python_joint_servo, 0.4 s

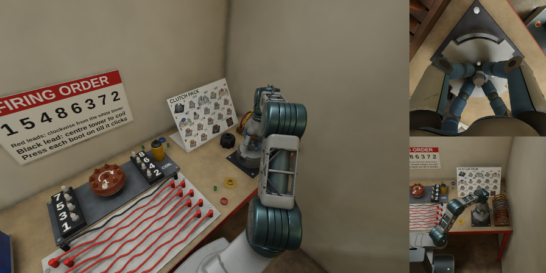R joints 94 -44 33 80 -1 69 -138, 338 -505 958, -1 2 -100, 2 100 2, 24, tips 0 -20 156, 24 0 157, 0 22 157, -19 0 156. Torso joints 584. Base. Camera 4 106 1566, 57 -51 -64, -66 -75 0
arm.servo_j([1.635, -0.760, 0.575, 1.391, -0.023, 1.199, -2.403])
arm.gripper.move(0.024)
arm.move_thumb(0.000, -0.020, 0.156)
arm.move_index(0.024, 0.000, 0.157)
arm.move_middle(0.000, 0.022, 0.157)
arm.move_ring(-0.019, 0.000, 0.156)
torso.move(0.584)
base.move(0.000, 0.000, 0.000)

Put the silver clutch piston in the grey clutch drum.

arm.servo_j([1.642, -0.772, 0.614, 1.439, -0.019, 1.114, -2.403])
arm.gripper.move(0.009)
arm.move_thumb(0.000, 0.000, 0.145)
arm.move_index(-0.012, 0.001, 0.133)
arm.move_middle(0.000, -0.014, 0.133)
arm.move_ring(0.010, 0.001, 0.138)
base.move(0.000, 0.000, 0.001)
